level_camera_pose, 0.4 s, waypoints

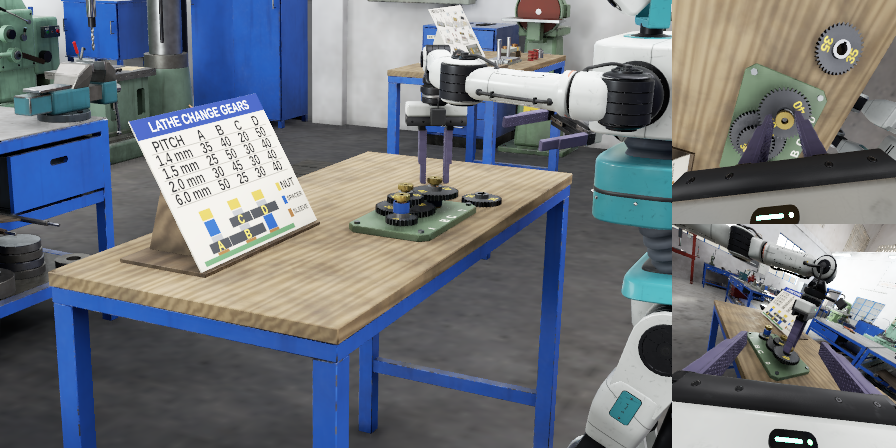R 422 405 2276, -90 7 -44, -44 -22 87, 128. L 219 498 2236, 0 100 0, 100 0 3, 39. Base. Camera 1441, 0 26 97, 100 0 0
R606601819410507456456478587128 L555625809500600500600500503039 B500500500

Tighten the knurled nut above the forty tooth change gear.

L555625809500600500565500576039
